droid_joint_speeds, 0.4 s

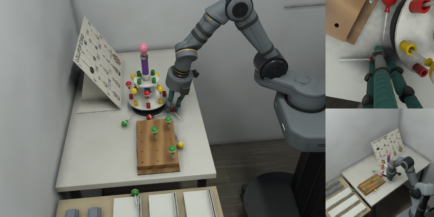R joints 34 -40 25 118 -26 32 -69, 572 -83 19, 21 -12 -97, 97 -11 22, 24. Torso joints 647. Base. Camera 522 1007 906, 6 -77 -63, -100 -4 -4

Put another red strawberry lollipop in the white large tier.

[-0.03, -0.01, -0.22, 0.05, -0.16, 0.14, 0.06, 0.87, 0.000, 0.000, 0.000, 0.000]
